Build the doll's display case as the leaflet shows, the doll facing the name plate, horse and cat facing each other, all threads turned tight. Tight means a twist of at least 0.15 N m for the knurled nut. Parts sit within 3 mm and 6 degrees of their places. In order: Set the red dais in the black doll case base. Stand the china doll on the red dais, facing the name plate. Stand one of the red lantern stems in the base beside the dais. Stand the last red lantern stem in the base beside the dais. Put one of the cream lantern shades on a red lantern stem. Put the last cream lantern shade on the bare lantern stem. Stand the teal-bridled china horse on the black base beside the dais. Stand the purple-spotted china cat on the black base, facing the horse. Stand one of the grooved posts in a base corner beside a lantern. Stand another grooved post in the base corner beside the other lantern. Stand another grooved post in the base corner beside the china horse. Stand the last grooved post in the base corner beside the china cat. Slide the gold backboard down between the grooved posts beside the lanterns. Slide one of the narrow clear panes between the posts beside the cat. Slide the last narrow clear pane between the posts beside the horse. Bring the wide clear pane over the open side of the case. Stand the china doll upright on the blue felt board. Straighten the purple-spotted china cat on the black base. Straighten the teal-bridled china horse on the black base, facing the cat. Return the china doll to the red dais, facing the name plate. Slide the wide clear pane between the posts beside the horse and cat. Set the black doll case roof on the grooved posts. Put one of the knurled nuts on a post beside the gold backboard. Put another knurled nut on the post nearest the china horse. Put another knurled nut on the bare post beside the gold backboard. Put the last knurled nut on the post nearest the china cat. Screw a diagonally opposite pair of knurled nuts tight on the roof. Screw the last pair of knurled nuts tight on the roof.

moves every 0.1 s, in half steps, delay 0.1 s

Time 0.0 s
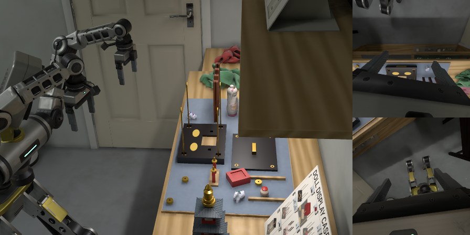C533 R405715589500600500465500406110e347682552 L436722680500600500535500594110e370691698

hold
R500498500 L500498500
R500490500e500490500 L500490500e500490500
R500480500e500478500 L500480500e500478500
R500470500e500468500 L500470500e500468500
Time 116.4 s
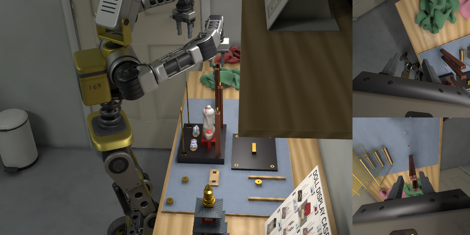C533 R531735721501599514401499512040e514676641 L497723783500600500572500431057e427686789

R507518527
hold
hold
hold
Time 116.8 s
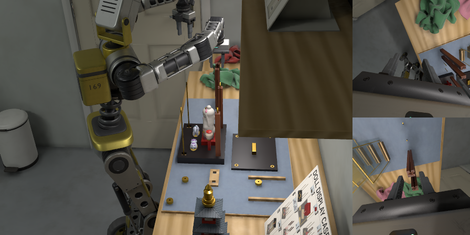C533 R531738726502599514401500512040e510680649 L497723783500600500572500431057e427686789

hold
R500500500
R500512500
R500534500500502500500
R500548500
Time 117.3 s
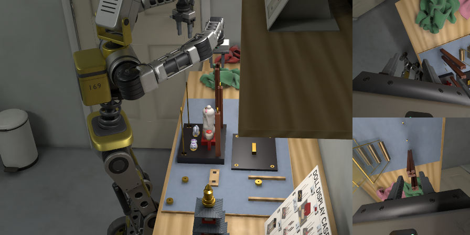C533 R532740726502599514401500513040e510682649 L497723783500600500572500431057e427686789

R498552500
R498538500
R500518500
hold
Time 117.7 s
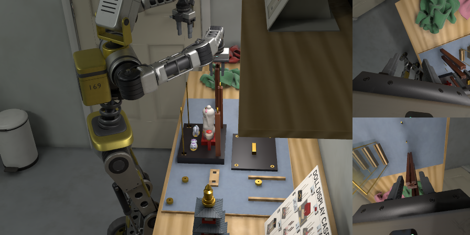C533 R531749726502599514401500513040e511686649 L497723783500600500572500431057e427686789

hold
R498498500500500500460
hold
R500500500
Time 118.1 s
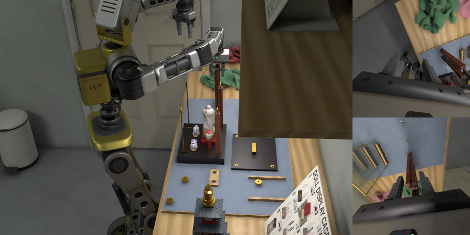C533 R531749726502599514401500513021e511686649 L497723783500600500572500431057e427686789

hold
hold
hold
R500466500
R500430500
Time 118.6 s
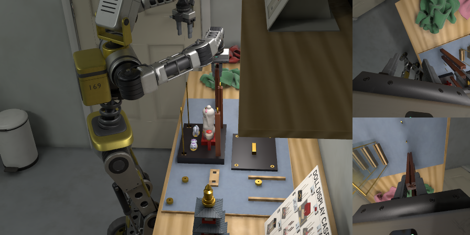C533 R531749726502599514401500513019e511684649 L497723783500600500572500431057e427686789

R500406500500496500500
R498398496500490500500
R490396487500478500500
R483400476500466500500
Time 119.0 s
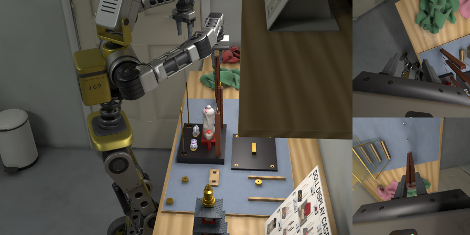C533 R531730726501599514400500510019e509677649 L497723783500600500572500431057e427686789

R478402469500462500500e498446472
R473404465498462500500e494446470
R469404462498462500500
R467404460500464502500
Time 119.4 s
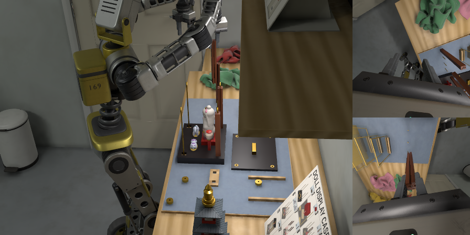C533 R526708719498599514402500482019e509665643 L497723783500600500572500431057e427686789

R466406458500464502500
R464410456500462500500
R458416453500462500500
R453422449500462500500
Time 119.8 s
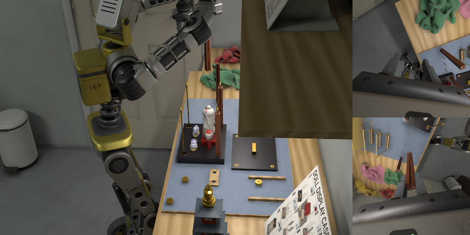C533 R519687710494599513411500455019e508655636 L497723783500600500572500431057e427686789

R450434442500462500500
R447450434498462500500e493464444
R449472428498464502500e496468434
R451488428500464502500e497476430
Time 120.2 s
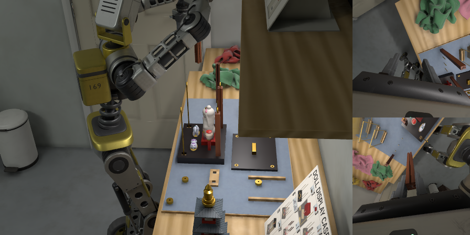C533 R508673697491599510428501431019e506648626 L497723783500600500572500431057e427686789

R460506437500462502500e502492439
R469518449498462500500
R477524463498462500500
R484530472500464502500
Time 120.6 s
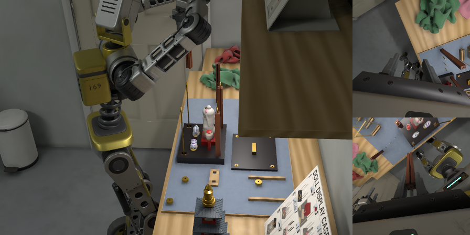C533 R498673683488599507451501413019e507646612 L497723783500600500572500431057e427686789

R490532481500464502500
R493534489500464500500
R495534495500470500500
R499530496500480500500
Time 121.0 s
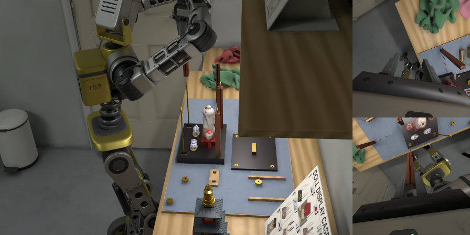C533 R495680678486599504477500403019e511651609 L497723783500600500572500431057e427686789

R500518498498490500500
hold
R500500502500500500500
hold
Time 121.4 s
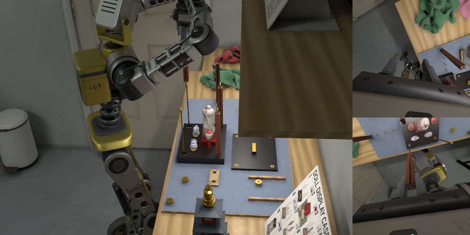C533 R495684678486599501487500401019e512654609 L497723783500600500572500431057e427686789

hold
R500506500
R500514502
R500516502
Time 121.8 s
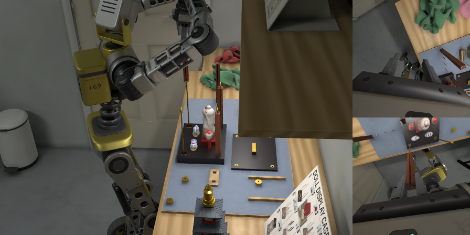C533 R495684678486599502487500401019e513654609 L497723783500600500572500431057e427686789

R500512500
R500506500
hold
hold
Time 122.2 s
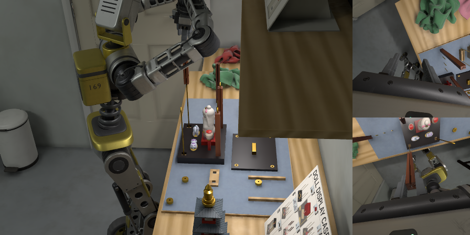C533 R495687678486599502487500401019e513655609 L497723783500600500572500431057e427686789

R500526500e503506494
R500554500e509516491
R500572500
R500582500
